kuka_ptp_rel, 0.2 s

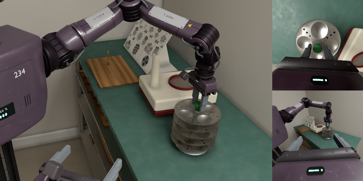R joints 61 48 -43 95 -61 54 -130, 472 -49 368, -26 96 -9, 96 27 2, 110. L joints -36 121 20 77 -75 29 154, 470 536 193, 0 0 -100, -84 54 0, 42. Torso joints 705. Base. Camera 814 -402 837, -47 71 -52, 82 58 4

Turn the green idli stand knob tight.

L: PTP_REL {A1 -1.02, A2 -0.51, A3 1.84, A4 -0.63, A5 -1.13, A6 -0.71, A7 11.09}
